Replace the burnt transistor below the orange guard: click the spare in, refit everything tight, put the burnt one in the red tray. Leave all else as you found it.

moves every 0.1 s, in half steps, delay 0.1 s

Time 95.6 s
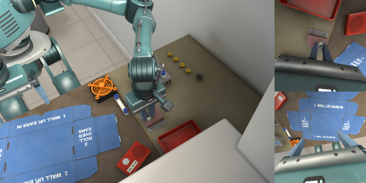C552 R413620334500600500414500450110e341576312 L489663353499600500414500450017e486614428

hold
hold
L490484494500500496500
L478478487501500494500
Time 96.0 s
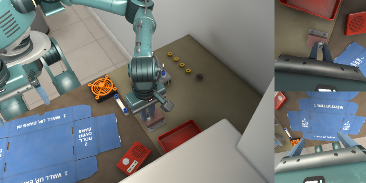C552 R413620334500600500414500450110e341576312 L489663353500600501414500450017e486614428

L467474480500500496500
L457470474499502497500
L456470476498504499500
L457472474497504501500
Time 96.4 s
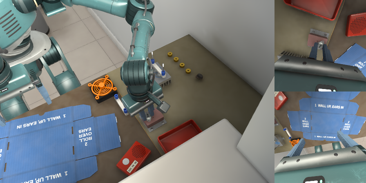C552 R414620335500600500414499450110e342576312 L489662353508600506415510448018e486614425

L457476474496506502500
L491498495505500496500
L503502502504500498500
L502500501501500498500
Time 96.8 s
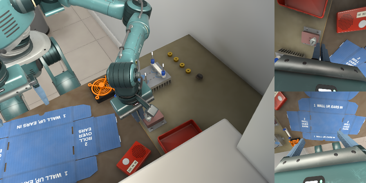C552 R413620334500600500413500450110e341576312 L483659350510599506414512450006e485614420

hold
hold
L507500504498500503516
L514500508497500505500
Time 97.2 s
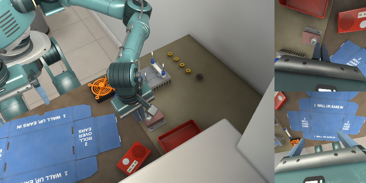C552 R413620334500600500414500450110e341576312 L484659350510599506414512450006e485614420

L524500514496500507500
L529502518496500507500
L522512513496500507500
L510522506496500507500
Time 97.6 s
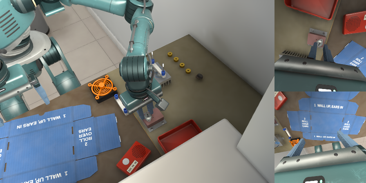C552 R413620335500600500414500450110e341576312 L489660353505600503414506450022e486613425

L502522501496500507500
L500516500496500507500
L501510498
hold
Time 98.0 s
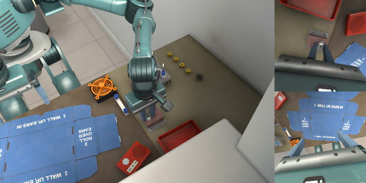C552 R413620334500600500414500450110e341576312 L489663353500600500414500450022e486615428

hold
L500504500500500500487
hold
hold
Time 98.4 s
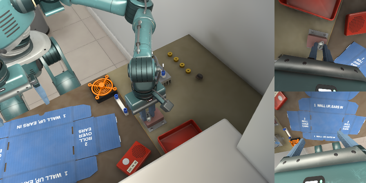C552 R413620334500600500414500450110e341576312 L489663353500600500414500450018e486615428

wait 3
L497502498
L491502495
L486500492
L481498489
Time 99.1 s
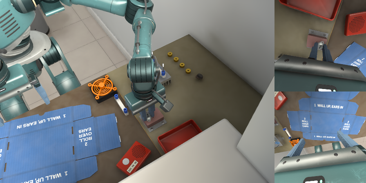C552 R413620335500600500414500450110e341576312 L489663353501600500414501449017e486615428

L477498488
L472496485
hold
hold
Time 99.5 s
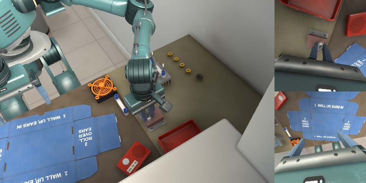C552 R413620335500600500414500450110e342576312 L489663353502600502414503449017e486615427

hold
L466496482497502505500
L463496480498502503500
L458496477499504502500
L454496475498504503500
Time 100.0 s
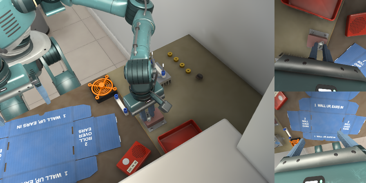C552 R413620335500600499414500450110e341576312 L489663353504600503415505448018e486615426

L451496473497504505500
L449494472497506505500
L448496471
hold
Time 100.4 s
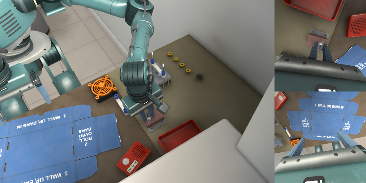C552 R413620335500600499414499450110e342576312 L489663353509599505416510447018e485615424

hold
L448496471495506509500
L448496471496506507500
L449496472497508505500
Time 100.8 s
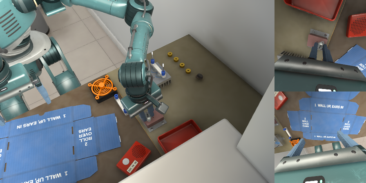C552 R413620335500600499414499450110e341576312 L489663353510599506416512447018e485615424

L449496472497508505500
L449496472497506505500
L449496472498506503500
hold
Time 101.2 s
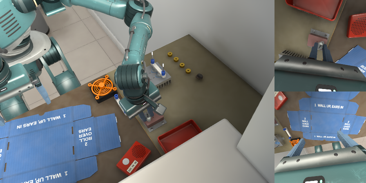C552 R413620335500600499414499450110e341576312 L489663353514599508416516448018e485615422

hold
L450494470492508514500
L450492470490508517500
L449490469489508519500
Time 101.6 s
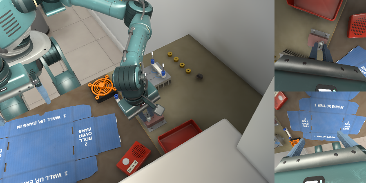C552 R413620335500600499414499450110e341576312 L489663353516598510417519448018e485615422

L449488469489506519500
L449484469486506520500
L447482468486506520500
hold
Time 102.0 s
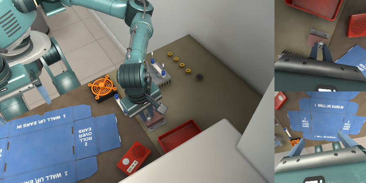C552 R413620335500600499414499450110e341576312 L489663353510599507416512447018e485615424

hold
L447482468
L446480470
L444478469
L444476469
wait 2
L445476467487508518500
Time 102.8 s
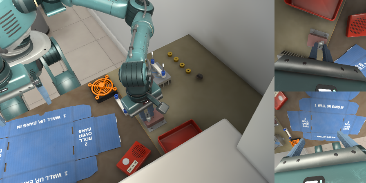C552 R414620335499600499414499450110e341576312 L489663353509599506416511447018e485615424

L448478466485508521500
L448478466485506521500
L448478466485506521500
L449480465485506521500
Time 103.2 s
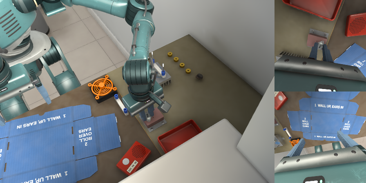C552 R414620335500600499414499450110e341576312 L489663353504600504415505447017e485615425

L449480465483506520500
L451480466484506519500
hold
L451482466
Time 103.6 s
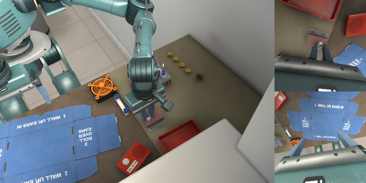C552 R413620335500600499414499450110e341576312 L489663353499600501415500447017e486615427

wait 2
L451480466489508510500
L449480465490508508500
L449478465491506507500
L450478463491506507500
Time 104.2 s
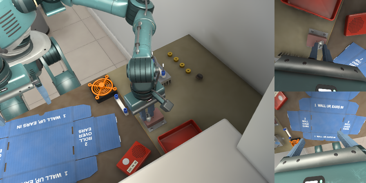C552 R414620335500600499414499450110e341576312 L489663353501600502415501447017e486615426

L450476463493506508500
L450476463491506507500
hold
hold
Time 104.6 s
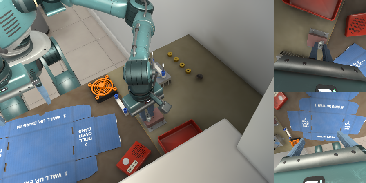C552 R414620335500600499414499450110e341576312 L489662353504600505415506447017e485615424

L463482473488508512500
L475488483
L489494491
L499500497492504509510
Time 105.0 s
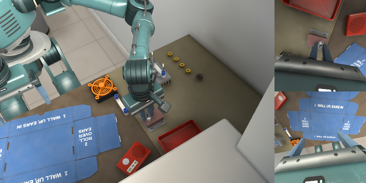C552 R413620335500600499414500450110e341576312 L489662353504600504414505448017e486615425

L501500498494502506504
L502502501
L500504500
L500506500
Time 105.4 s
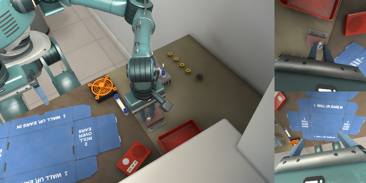C552 R412620334500600500413500450110e341576312 L489663353500600500414500450021e486615427

L500506500e502494501
hold
hold
L502504501500500500487
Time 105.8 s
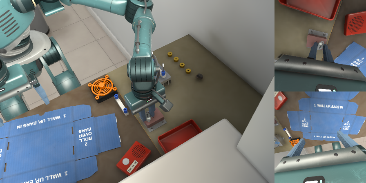C552 R413620334500600500414500450110e341576312 L489663353500600500414500450021e486614428

hold
hold
hold
hold
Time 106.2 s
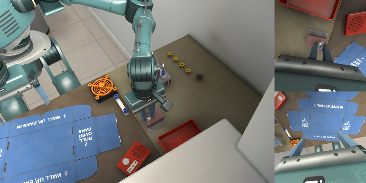C552 R413620334500600500414500450110e341576312 L489663353500600499414499450018e486615428

hold
L507502504503500499500
L514500508504500498500
L527500516
L539502524
L545504527500496500500
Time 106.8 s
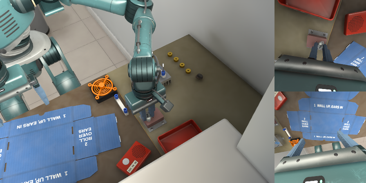C552 R412620334500600500413500450110e341576312 L489663353499600500413499451018e486614428

L546504528498496503500
hold
hold
L545504527507494488500
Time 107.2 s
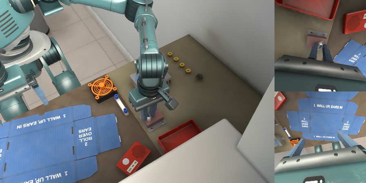C552 R412620334500600500413500450110e341576312 L489663353490599495413489452018e486615431

hold
L541504525
L517498510503494495500
L491492495500494500500
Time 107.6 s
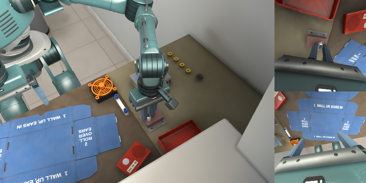C552 R412620334500600500414500450110e341576312 L489663353490599494413489452018e486615431

L474490485
L462488477503498495500
L459488475506500490500
L456488476506504490500
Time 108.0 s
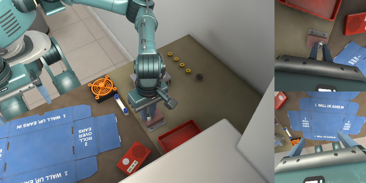C552 R414620335500600500414500449110e342576312 L489663353495600497415494448017e486615429

L454488475506504490500
L453488474505504491500
hold
L454488472493506508500
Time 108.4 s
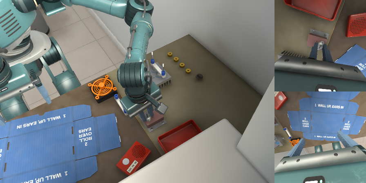C552 R414620335500600499414499450110e342576312 L489663353510599507416512448017e485615423

L454488472
hold
L457488474494506510500
L483492490497506505500
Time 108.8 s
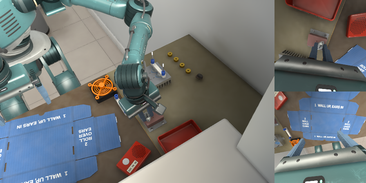C552 R413620335500600499414499450110e341576312 L489663353513599508416516448018e485615423

L510494506500506500500
L529494518496504502500
L541496525493500508500
L546496525492498514500
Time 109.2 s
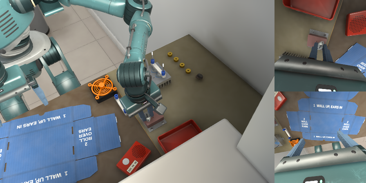C552 R412620334500600500413500450110e341576312 L489663353511599506414512451018e485614425

L546496525491496515500
L547496526491494515500
L549498527492494514500e508486533
L548498529498494503500
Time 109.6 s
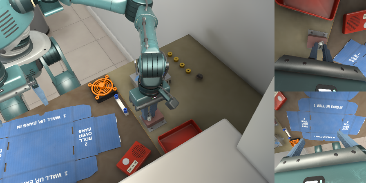C552 R412620334500600500413500450110e341576312 L490663354487599493413485453017e486615431

L546498528
hold
hold
L517494510503494495500
L490492494502494501500
